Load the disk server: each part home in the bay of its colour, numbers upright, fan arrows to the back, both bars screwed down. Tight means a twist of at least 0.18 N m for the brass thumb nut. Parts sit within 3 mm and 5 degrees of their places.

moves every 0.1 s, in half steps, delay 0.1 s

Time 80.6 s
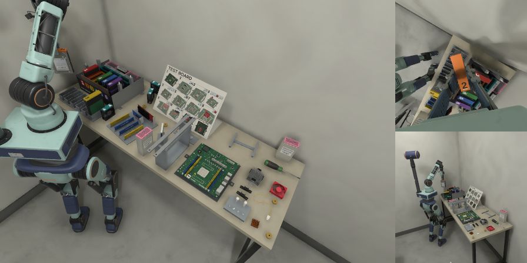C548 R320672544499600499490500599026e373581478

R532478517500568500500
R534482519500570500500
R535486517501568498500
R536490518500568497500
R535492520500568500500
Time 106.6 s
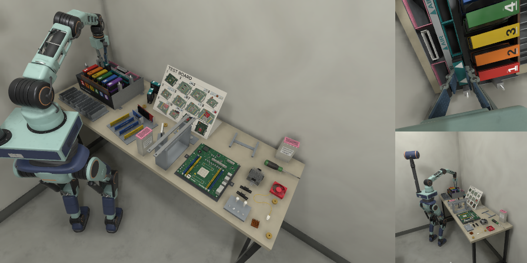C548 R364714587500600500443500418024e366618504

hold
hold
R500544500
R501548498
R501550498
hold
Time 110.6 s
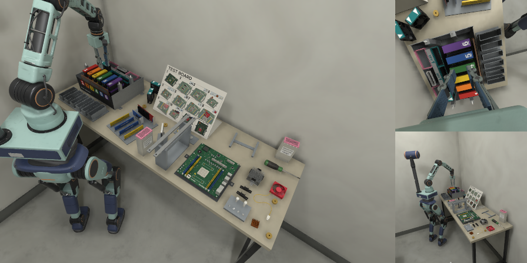C548 R378692549500600499443499418033e375578474

B495491495
B493486493
B491482490
B490479488
B488477487
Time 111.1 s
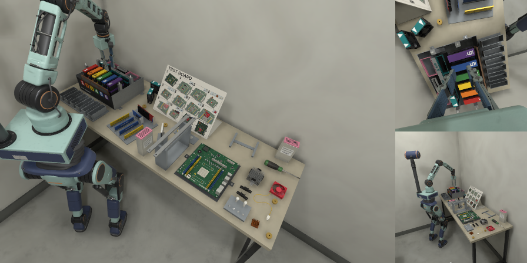C548 R389692545500600499441499419033e382578470

B486473485
B485471484
B484468482
B482466481
B481465480
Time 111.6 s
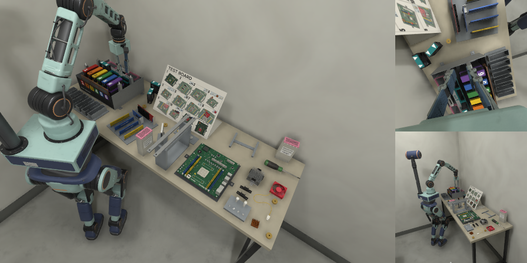C548 R412692534500600499436499423033e400578461

B481464480
B481463479
B481462479
B481463479
B481464480
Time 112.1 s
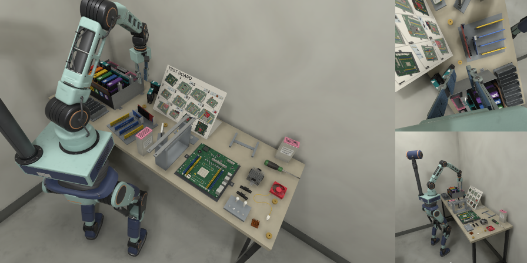C548 R442692518500600499430499428033e424578446

B481464480
B482465480
B482466481
B483469483
B485471484
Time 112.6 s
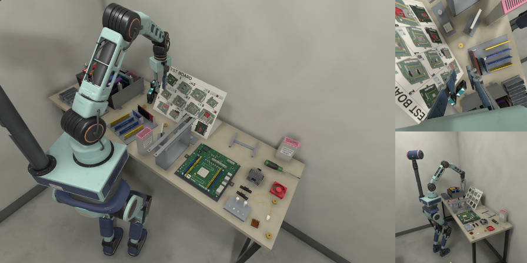C548 R469692501500600499425499434033e446578430

B487474485
B488477487
B490481489
B492484491
B494487493
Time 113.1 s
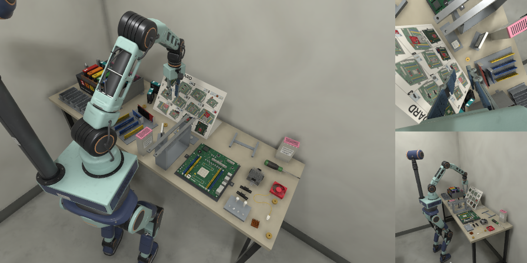C548 R486692489500600500422499438033e460578418

B496491495
B498495497
hold
B500498499
B500494498
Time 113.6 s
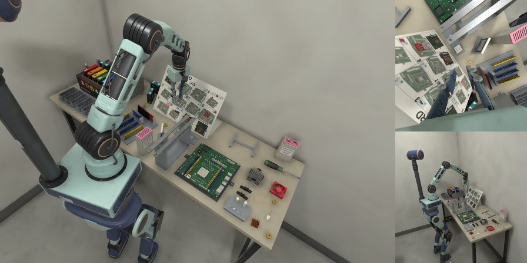C548 R491692485500600499421499439033e465578414

B500490496
B501486494
B501483492
B501480491
B501477490
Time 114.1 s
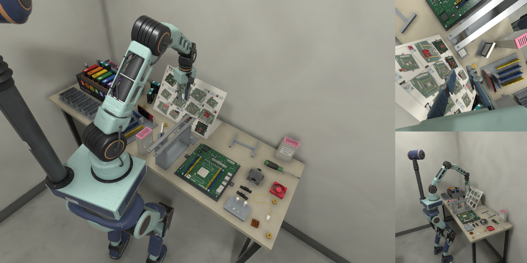C548 R500692482500600499420499440033e471578412

B501474489
B501471488
B502470487
B502468486
B502466485
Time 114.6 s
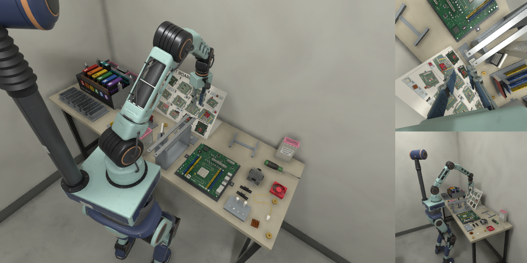C548 R520692475500600499417499444033e488578406

B501465485
B501463484
B502462484
B502462483
B502461483
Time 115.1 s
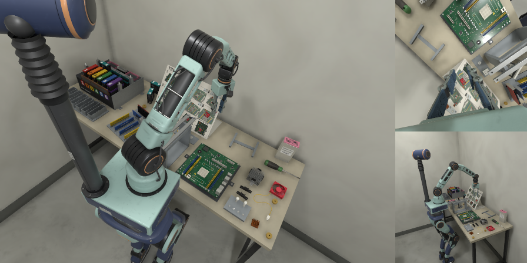C548 R546692464500600499414499449033e509578398

B502461483
B502462484
B502463484
B501463484
B501465485
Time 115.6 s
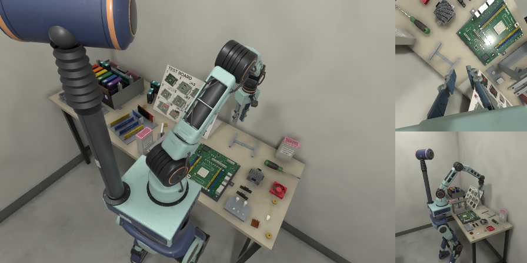C548 R573692450499600500411499455033e532578387

B502467486
B502469486
B501471487
B501474489
B501477490
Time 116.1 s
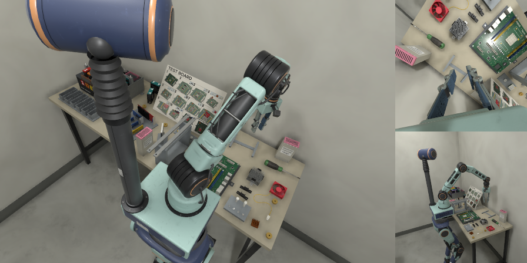C548 R594692438499600500409499459033e551578376

B501479491
B501482492
B501485494
B501489495
B501493497
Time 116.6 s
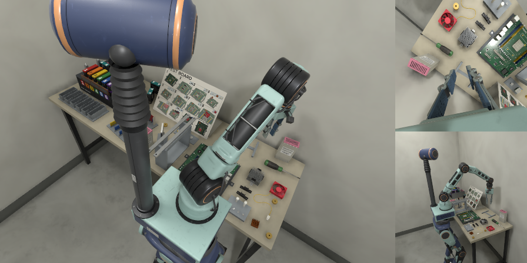C548 R606692430499600500407499462033e561578369

B500496498
hold
hold
hold
hold
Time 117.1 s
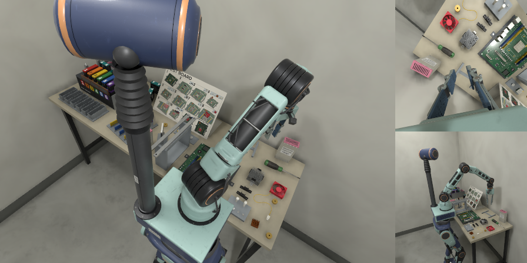C548 R608692429499600500407499463033e564578368

hold
R513500503501496498516
R531500506504488498500
R555502510507476498500
R577502512509464495500
R596506517513450490500
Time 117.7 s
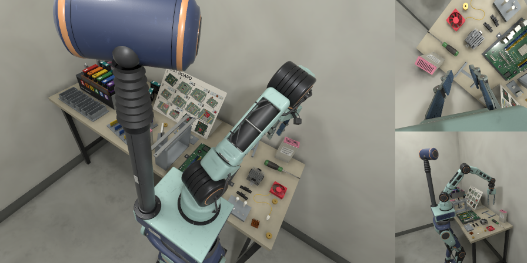C548 R614692431501600502411502454049e567581368

R608510521514440485500
R606520520514440483500
R596530517512446484500
R565542511510460487500
R538548507507474491500
